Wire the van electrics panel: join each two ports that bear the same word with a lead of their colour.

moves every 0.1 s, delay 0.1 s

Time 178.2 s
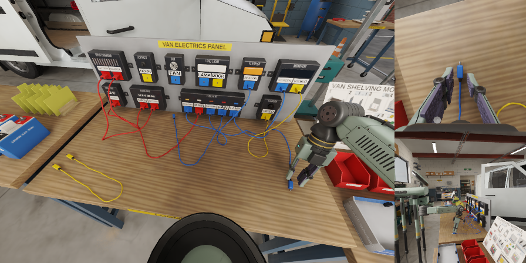C546 R591623314489597476409499541027e593561239 E508546

R500509500
R500506500
R500503500
R500502500
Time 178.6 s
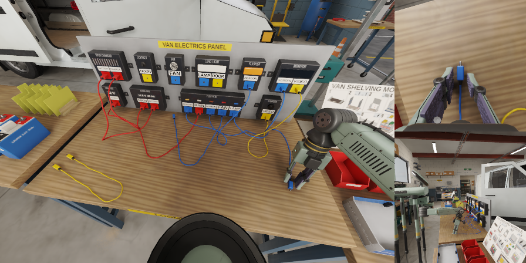C546 R591628314489597476409500541027e593564239 E508546

hold
R500500500500500500473
hold
hold
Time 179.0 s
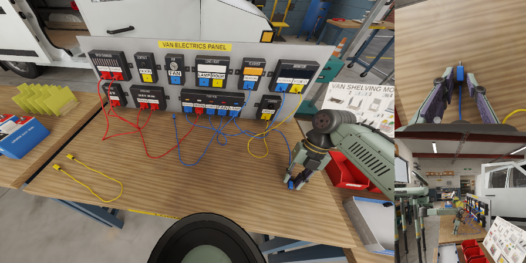C546 R591628314489597476409500541025e593564239 E508546

hold
hold
hold
hold
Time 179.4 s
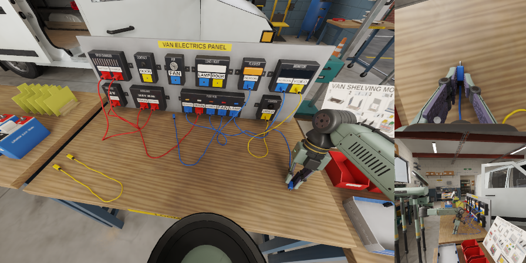C546 R591628314489597476409500541014e593564239 E508546

hold
hold
hold
R499486500500501500500
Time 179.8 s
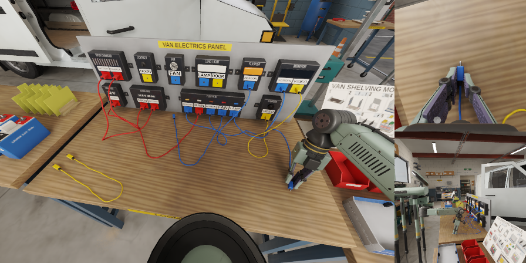C546 R591628314489597476409500541013e593564239 E508546

R497472500500504500500e496483498
R487464500500511500500e494477496
R474461500500517500500e493476496
R461465500499523500500e493478494
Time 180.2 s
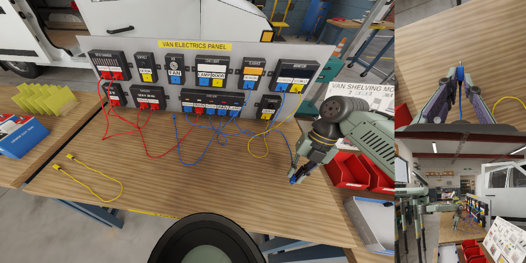C546 R588618315487597478412500548013e592558238 E508546

R453469500499528500500e491477492
R449473502500531501500e490477491
R449475504500533501500e495489493
R452477506500534501500e499499497
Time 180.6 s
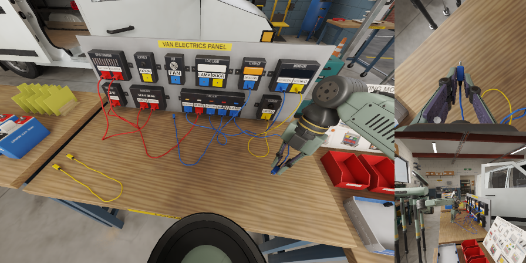C546 R566602315480597486443500582013e588547235 E508546

R453479509500535501500e503507501
R455479511500535501500e503504505
R454479514500536501500e502500511
R455479516500537501500e503501516
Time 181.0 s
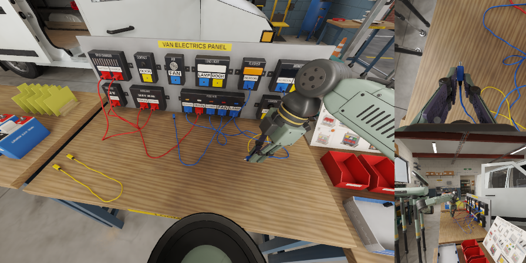C546 R548594318476597496485500599013e588547235 E508546

R456480517500537501500e504501522
R459480521501536501500e502497529
R461481526501536500500e499491537
R465483532500537501500e496490545
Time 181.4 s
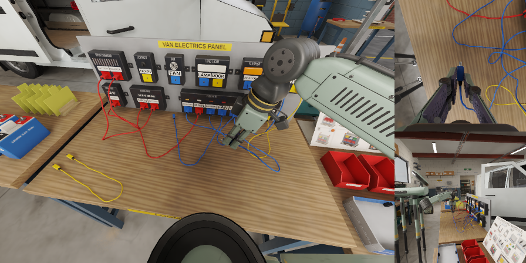C546 R527584327478597511545500589013e589545245 E508546

R469484538500537501500e493489551
R476486543500535500500e489490554
R480488547501535500500e485493556
R484490550501534500500e482498557
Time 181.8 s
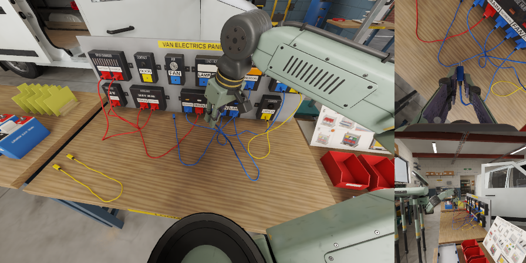C546 R515577344487597520584500553013e585540267 E508546

R486490554501533500500e478502560
R488492556501531500500e474506559
R489494557501528500500e471509557
R494499554501524499500e471506546
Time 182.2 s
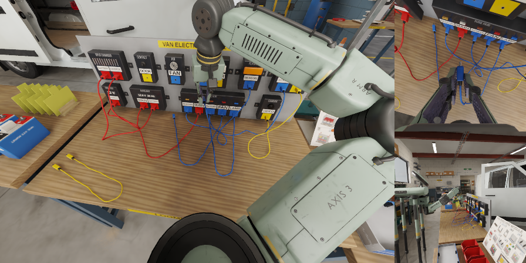C546 R508573368497597524600501508013e575541293 E508546

R499505548501518499500e475500531
R503506539501510500500e482500520
R505505528501504500500
R504504515
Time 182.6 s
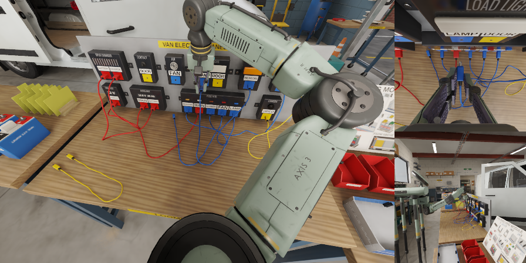C546 R507574386503597524599500486013e564542308 E508546

R503502505
hold
R501500500
hold
hold
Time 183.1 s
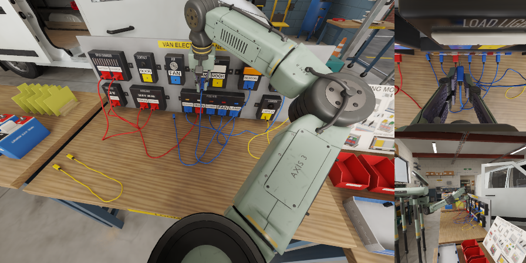C546 R508575390504597525599500485013e563543310 E508546

R501500506
R502500512
R502500513500499500500
R502500511
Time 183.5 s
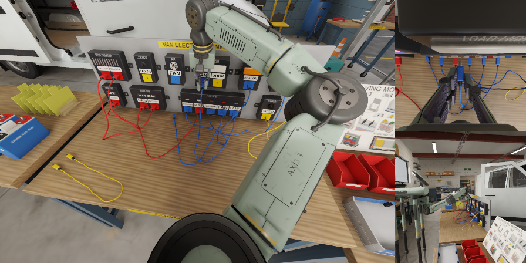C546 R508575393503597525599500485013e562543311 E508546

R501500508
R500500507
R501500507501500500500
R501500506
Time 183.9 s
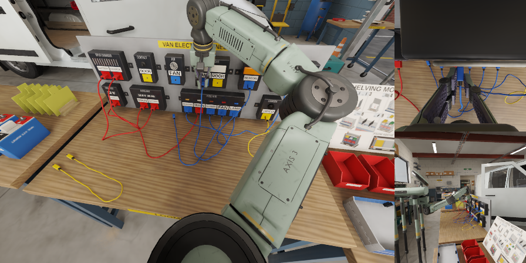C546 R509575397503597525599500486013e560544314 E508546

R501500507502500499500
R501500509
R501500510
R502501511503500500500
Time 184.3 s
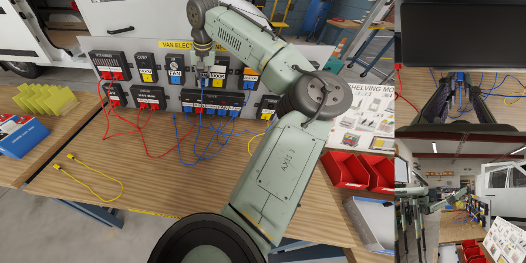C546 R509575398504597524599499486013e559544315 E508546

R502501511
hold
hold
R501500504502500501500
R500500501501500501511e502497497
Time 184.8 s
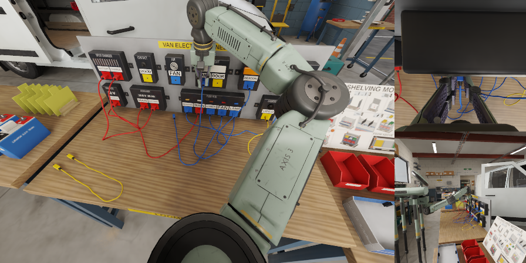C546 R509575399504597525599499486013e558544316 E508546

R500500500
hold
hold
R500498499500500500512
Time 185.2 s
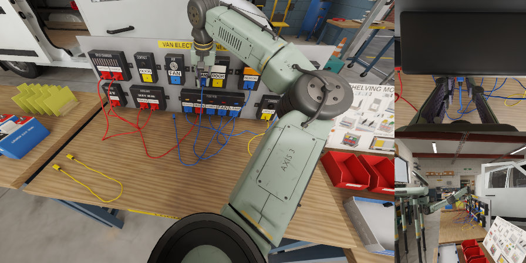C546 R509575399503597525599500486024e559544315 E508546

R499488495
R497478488
R493475475502499501500
R487483466503498502500e514491481
